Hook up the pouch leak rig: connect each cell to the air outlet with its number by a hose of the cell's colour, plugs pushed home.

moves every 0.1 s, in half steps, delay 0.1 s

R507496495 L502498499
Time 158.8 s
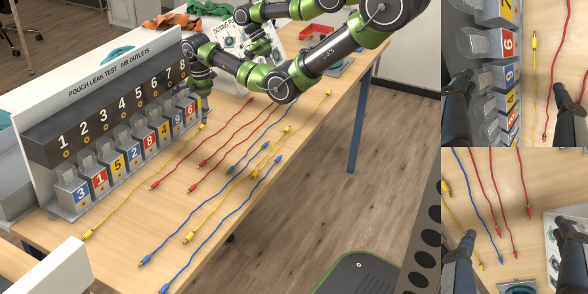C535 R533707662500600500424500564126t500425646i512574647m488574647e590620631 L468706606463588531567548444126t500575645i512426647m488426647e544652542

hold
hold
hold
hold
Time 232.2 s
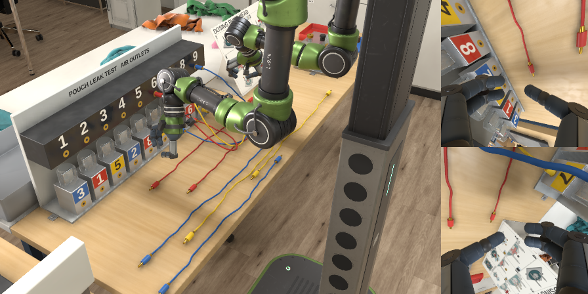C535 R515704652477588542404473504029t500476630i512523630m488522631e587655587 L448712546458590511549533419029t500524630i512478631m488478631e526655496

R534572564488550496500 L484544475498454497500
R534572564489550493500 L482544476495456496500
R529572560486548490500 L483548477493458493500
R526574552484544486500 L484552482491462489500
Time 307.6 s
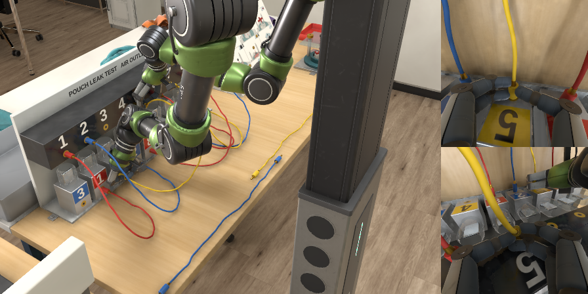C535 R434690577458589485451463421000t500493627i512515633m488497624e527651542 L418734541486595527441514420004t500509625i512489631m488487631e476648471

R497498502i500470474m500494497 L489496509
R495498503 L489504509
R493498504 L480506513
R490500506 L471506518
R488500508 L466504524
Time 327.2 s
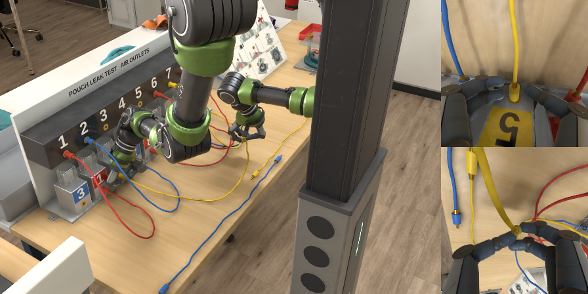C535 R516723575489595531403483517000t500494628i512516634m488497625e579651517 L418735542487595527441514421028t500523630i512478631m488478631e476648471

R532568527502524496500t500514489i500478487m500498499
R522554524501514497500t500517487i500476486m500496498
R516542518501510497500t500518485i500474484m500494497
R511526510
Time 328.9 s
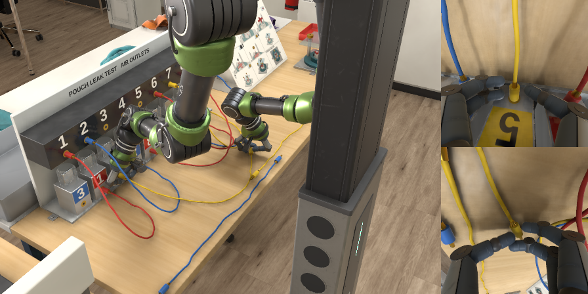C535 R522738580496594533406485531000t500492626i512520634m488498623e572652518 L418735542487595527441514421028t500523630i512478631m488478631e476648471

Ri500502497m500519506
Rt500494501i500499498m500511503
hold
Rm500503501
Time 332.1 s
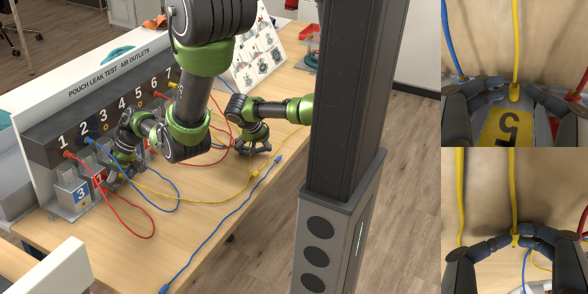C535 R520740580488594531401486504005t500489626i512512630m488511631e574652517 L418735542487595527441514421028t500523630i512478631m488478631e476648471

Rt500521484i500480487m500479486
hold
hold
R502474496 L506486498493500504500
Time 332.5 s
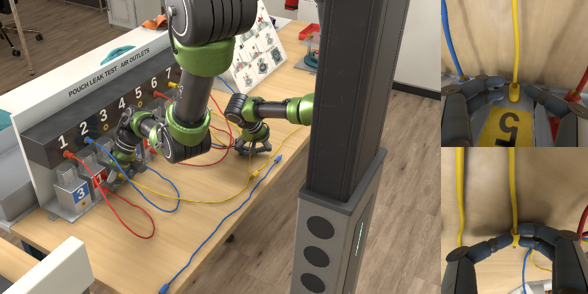C535 R520740580488594531401486504005t500490625i512512630m488512631e574652517 L418735542487595527441514421028t500523630i512478631m488478631e476648471

R505444492 L512470497486500509500
R502408489500496500500t500519485 L521450496485500510500
R500382486499490503500t500517488i500483489m500482488 L523436492488500510500
R498364485499484503500i500483490 L526424488
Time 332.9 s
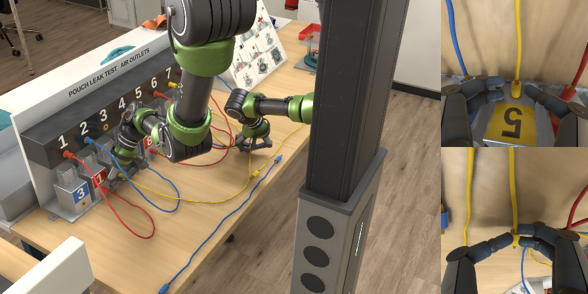C535 R521736580488594531401486504005t500490625i512512630m488512631e576651516 L419733542484596523441510420028t500523630i512478631m488478631e477648471

R494356483499478506500t500519486i500481488m500480486 L525414487
R483362480497470507500t500521484i500479487m500479485 L527396483
R473372479495462508500 L529378482
R464382480495456508500i500479486 L531362478
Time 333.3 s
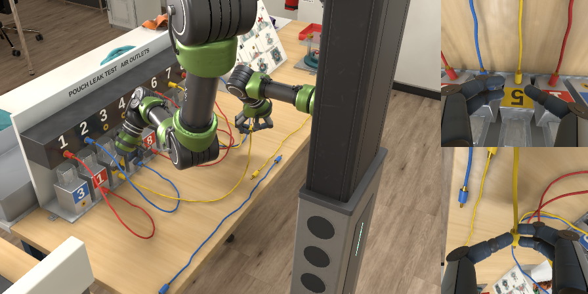C535 R520713577483594529401484494005t500490625i512512630m488512631e583648512 L423719540481596519440504420028t500523630i512478631m488478631e481650467

R458390482496454509500m500478485 L533356477
R456394483496452509500 L532354475
R452400483496452509500 L532358472500502500500
R438418485495450510500 L523384466502504503500
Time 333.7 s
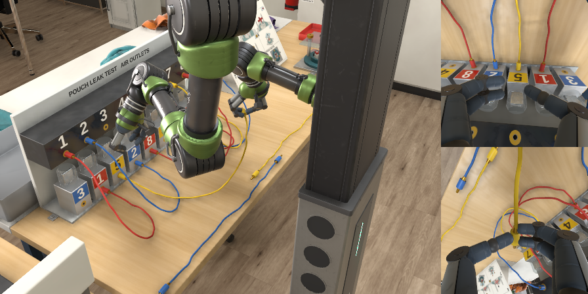C535 R513695575473594521407479471005t500490625i512511630m488512631e585648513 L427698537481596519440504420028t500523630i512478631m488478631e484652462

R421438488495450510500 L513414461503504505500
R406456491495450510500t500518486i500481488m500480487 L502448454
R396468493495450510500t500516490i500484490m500483489 L494466449
R390476494495448510500t500515491i500485491m500484490 L490478447
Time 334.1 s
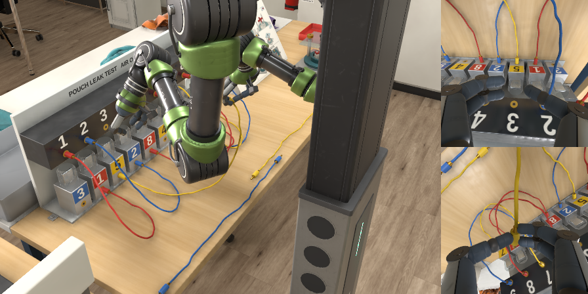C535 R502684573464593510419474448005t500490625i512511630m488512631e580650517 L430682532479595521439504421028t500523630i512478631m488478631e486653458

R387480494495448510500 L488482448
R387480494496448512500 L488482448
R387480494496448512500 L491482449
R384484496495452510500 L492484450
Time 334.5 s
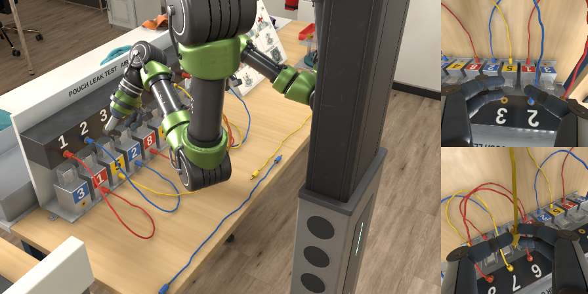C535 R484681572458591496437468429005t500490626i512512631m488512631e569654524 L428679524479595521439504421028t500523630i512478631m488478631e487654453

R380490498496458509500 L493486455
R372508501497470507500 L494490468
R369528503t500517487i500482489m500482488
R376544503t500519485i500481487m500480486
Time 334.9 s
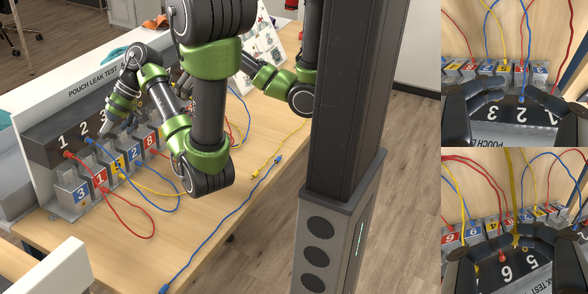C535 R465680571456588484457464417005t500490626i512512631m488512631e555655531 L427676517479595521439504421028t500523630i512478631m488478631e488655449

R391552500t500521482i500479485m500478484
R416548499
R438538499
R464524499t500521483
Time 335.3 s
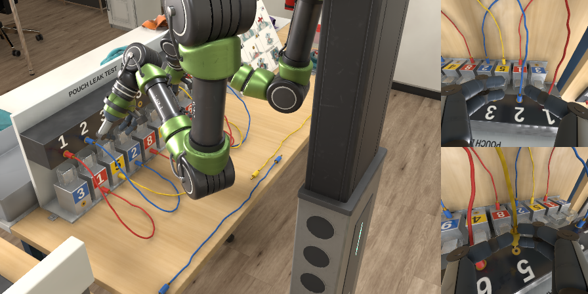C535 R449686571456588482460463416005t500490626i512512631m488512631e542655536 L426676517479595521439504421028t500523630i512478631m488478631e489655449

Rt500520484i500480486m500479485
R494504499t500517488i500482489m500481488
Rt500515490i500484490m500483489
hold
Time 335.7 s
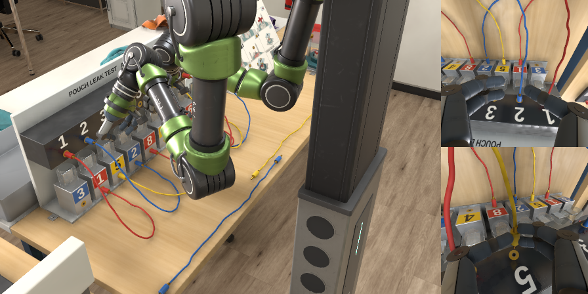C535 R442690571456588482460463416005t500490626i512512631m488512631e539654537 L427676516479595521439504421028t500523630i512478631m488478631e489655449

hold
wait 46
R497498502
R491496508499500498500
R483494513
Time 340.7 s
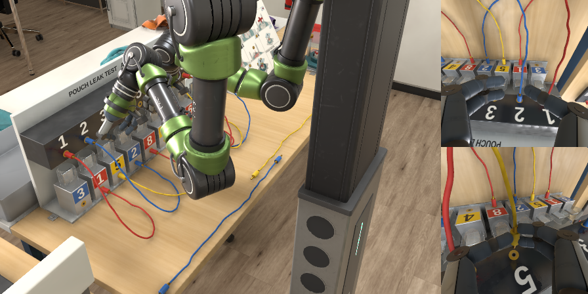C535 R442690572456588482460463416005t500490626i512512631m488512631e539654537 L427676516479595521439504421028t500523630i512478631m488478631e489655449

R479494516498500497500
R476496515
R478498514
R480498513
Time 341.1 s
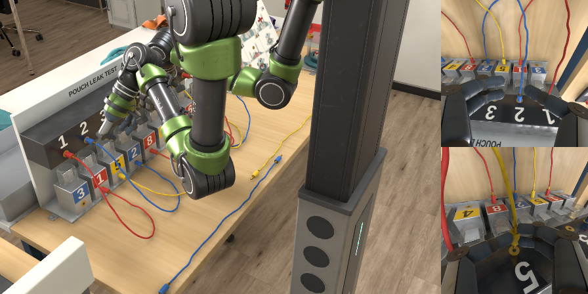C535 R439690574457588481460463416005t500490626i512512631m488512631e535653539 L427676516479595521439504421028t500523630i512478631m488478631e489655449

R483498511
hold
Rt500516489
Rt500518486i500482488m500481487
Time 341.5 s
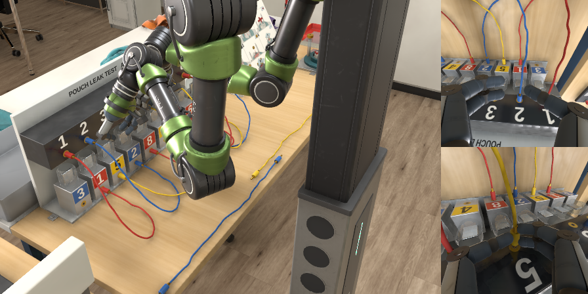C535 R437690575458589481460463416005t500490626i512511631m488512631e532652540 L427676516479595521439504421028t500523630i512478631m488478631e489655449

R495498503t500520484i500480486m500479485
Rt500521482i500479485m500478484
Rt500521483
hold
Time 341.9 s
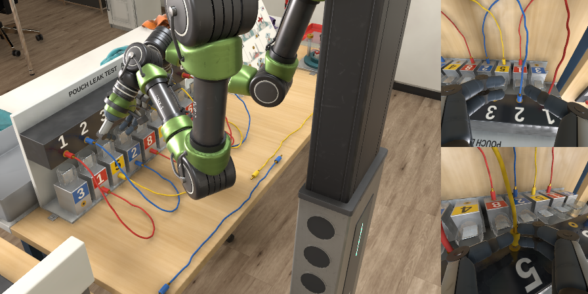C535 R437690576458589481459463416005t500490626i512512631m488512631e531652541 L427676516479595521439504421028t500523630i512478631m488478631e489655449

R495496503
R488496508
R481496512
R478498514
R478498514
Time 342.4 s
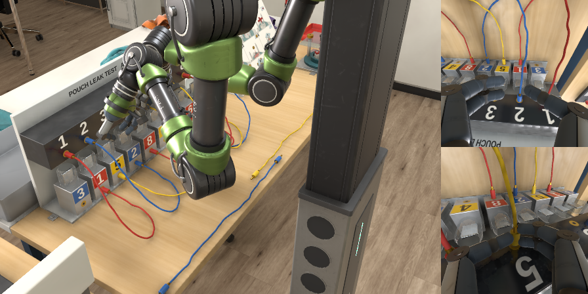C535 R436690576458589481459463416005t500490626i512512631m488512631e530652541 L427676516479595521439504421028t500523630i512478631m488478631e488655449

R475498516
R473498517
hold
R478498514
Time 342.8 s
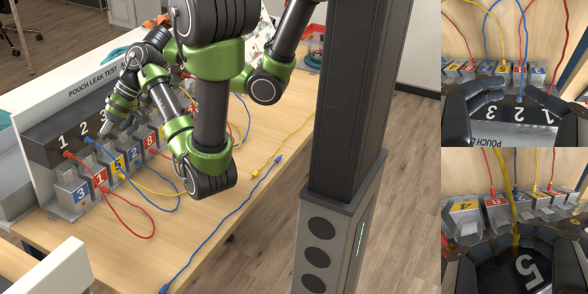C535 R434690577458589482459463416005t500490626i512512631m488512632e529651542 L428676516479595521439504421028t500523630i512478631m488478631e489655449

R485498510
R490498506
R493498504
R497498502
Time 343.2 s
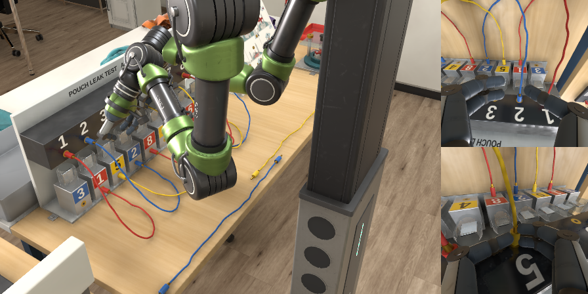C535 R434690577458589482459463416005t500490626i512512631m488512631e528651542 L427676516479595521439504421028t500523630i512478631m488478631e488655449

hold
hold
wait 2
R497498502t500518485i500481487m500480486
R498498501t500507495i500492494m500491493
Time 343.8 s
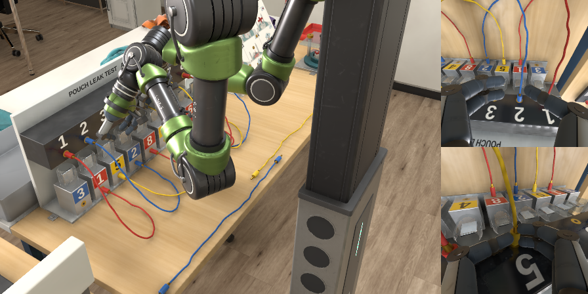C535 R434690577458589482459463416005t500490626i512512631m488512631e529652542 L427676516479595521439504421028t500523630i512478631m488478631e488655449

R500498500t500493502i500505499m500505498
R502498499t500487504i500510500m500510499
Rt500486504i500512500m500511500
Rt500488504i500509501
Rt500491502i500503500m500503500
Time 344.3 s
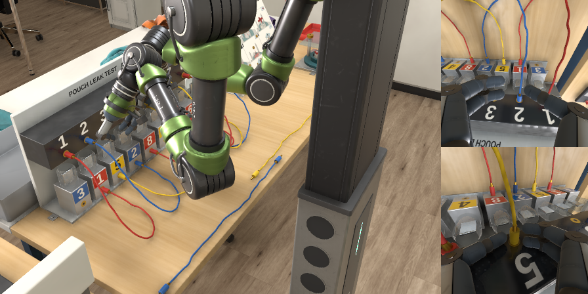C535 R434690577457589482459463416026t500478629i512521630m488521630e529652541 L426676516479595521439504421028t500523630i512478631m488478631e488655449

hold
Ri500499500
Rt500499500
R504498500t500501500
R517480501
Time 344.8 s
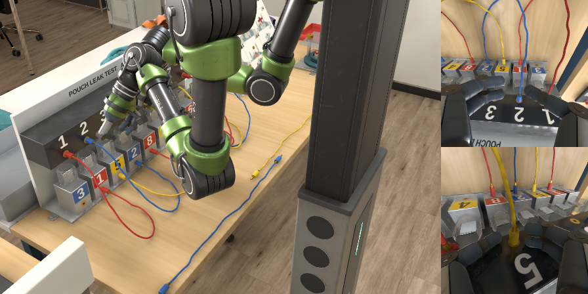C535 R434689577458589482460463416033t500472630i512523630m488522630e529652541 L427676516479595521439504421028t500523630i512478631m488478631e489655449

R535460499t500502499 L502498499
R563446491498504501500t500503499 L506498491501496502500
R589446479500512500500t500503499 L512500481502492503500
R608460472501524497500 L522504460507486507500
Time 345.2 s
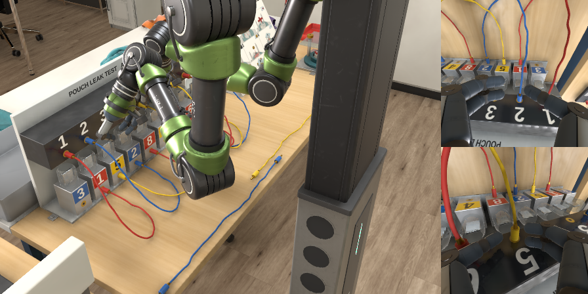C535 R437686577457589482459463416031t500474630i512522630m488522630e532652541 L426676517479595521439504421028t500523630i512478631m488478631e489655449

R617476471501536494500 L531506440512478511500
R620490473502544492500t500501500 L535508425517474515500
R620496476503548493500 L538508419517470515500
R624500478506548498500 L541510415519466514500
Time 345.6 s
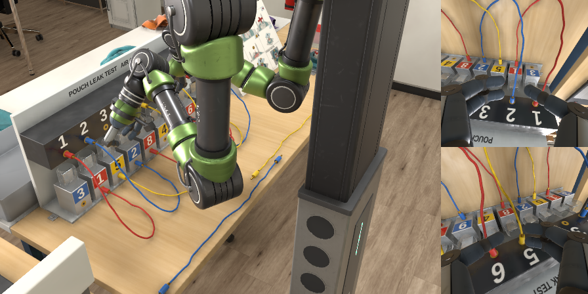C535 R455680573457589489446464424029t500476629i512522630m488522630e545655535 L430677509472593524447505416028t500523630i512478631m488478631e494655440

R628502478508548502500 L543510411522464512500
R633502477510548505500 L545510410524462511500
R634502476510548508500 L545510407524460508500
R633500477510546508500 L545510410523460507500
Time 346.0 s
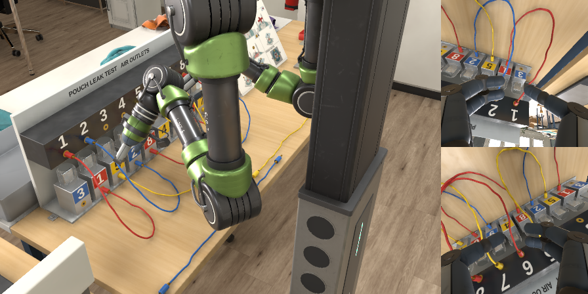C535 R472681571456590502430466437028t500477629i512522630m488522630e562655529 L435679498462588527460511409028t500523630i512478631m488478631e502654423

R624500478507544507500 L541510415524460504500
R607500482504538507500 L534508426520464502500
R586502486503530505500 L528506440516470499500
R557502492502520503500 L519504462511480498500
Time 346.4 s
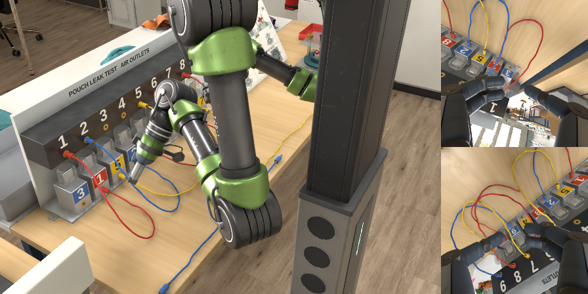C535 R492681568454587517418466455028t500477629i512522630m488522630e582650522 L442680484453583529480522405028t500523630i512478631m488478631e509649408

hold
L503500493
R503500501 L501500497500498500500
hold
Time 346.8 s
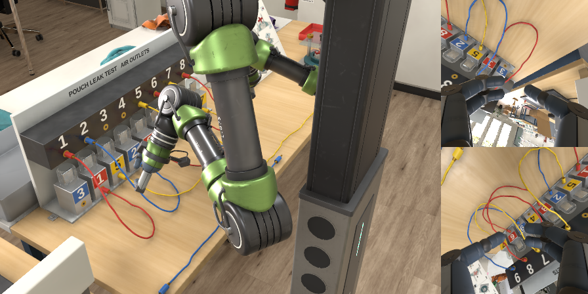C535 R501681566454586523414464464028t500477629i512522630m488522630e590647519 L445681478450582529490528404028t500523630i512478631m488478631e512647403

hold
hold
hold
L500500500 B500496500
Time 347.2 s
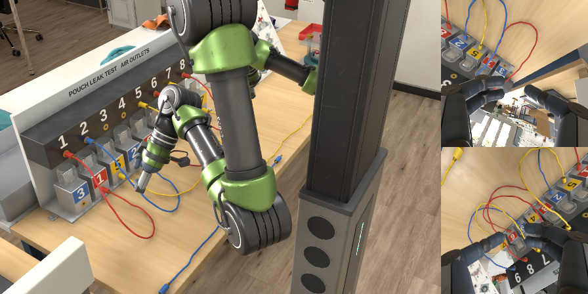C535 R501681566455586523414464464028t500477629i512522630m488522630e590647519 L445681478450582529491528404028t500523630i512478631m488478631e512646403

B500489500
B500481500
B500474500
B500466500
